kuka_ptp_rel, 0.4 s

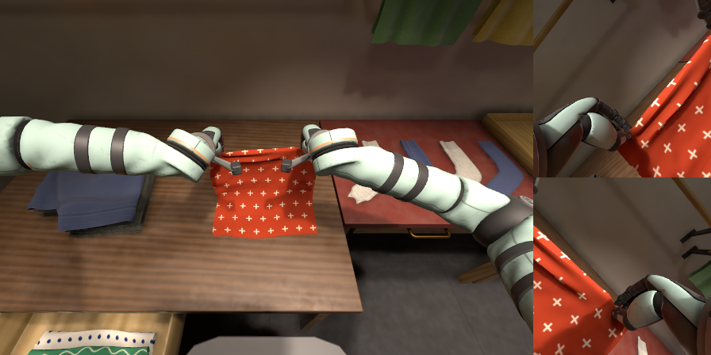R joints 63 43 -52 113 48 -101 102, 574 -98 935, 33 1 -95, 95 1 33, 0, tips 14 36 102, 18 48 105, 3 47 104. L joints 91 57 -88 117 52 -86 124, 567 121 934, 32 0 -95, -95 -1 -32, 0, tips 13 -38 102, 18 -46 106, 2 -43 103. Torso joints 214. Base. Head 0 41. Camera 161 0 1331, 63 0 -77, 0 -100 0

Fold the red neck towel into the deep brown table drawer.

R: PTP_REL {A1 2.03, A2 1.43, A3 2.78, A4 7.44, A5 5.40, A6 -9.70, A7 5.26}
L: PTP_REL {A1 3.34, A2 3.22, A3 2.51, A4 7.17, A5 4.22, A6 -6.74, A7 3.23}
